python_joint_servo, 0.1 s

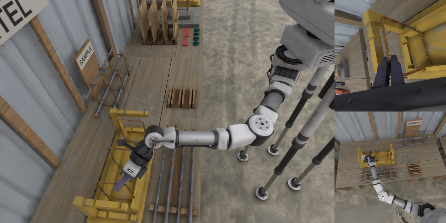R joints -49 89 79 60 127 59 15, 1011 297 161, 69 33 -65, -25 -73 -64, 5. Torso joints 610. Base. Camera 857 624 873, -9 -66 -75, -98 20 -7
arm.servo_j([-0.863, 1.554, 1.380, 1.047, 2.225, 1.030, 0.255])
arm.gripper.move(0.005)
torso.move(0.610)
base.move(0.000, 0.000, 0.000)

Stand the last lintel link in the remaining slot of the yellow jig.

arm.servo_j([-0.864, 1.554, 1.380, 1.049, 2.224, 1.031, 0.254])
arm.gripper.move(0.026)
